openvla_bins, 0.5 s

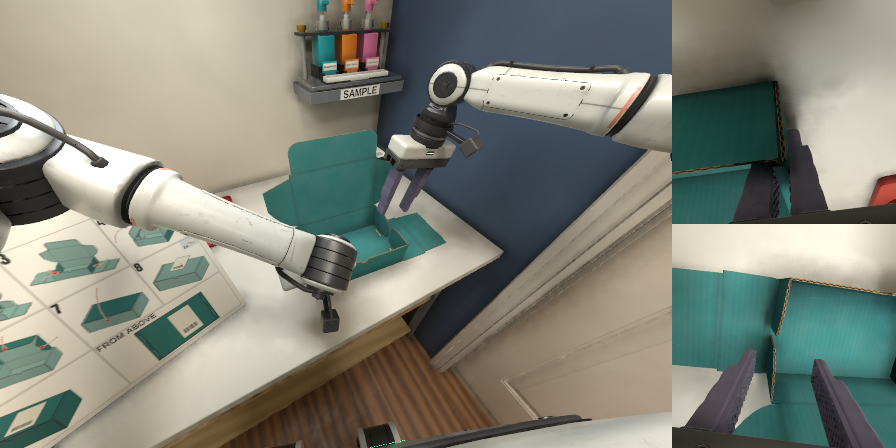R 138 -41 536, -19 71 68, -91 13 -40, 56. L -66 99 528, -22 19 96, -93 27 -27, 9. Base. Head -9 45. Camera 467, 0 -71 -70

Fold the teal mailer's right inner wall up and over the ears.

189 136 168 125 139 116 112 100 137 124 128 128 128 12 128 128 128 128 128
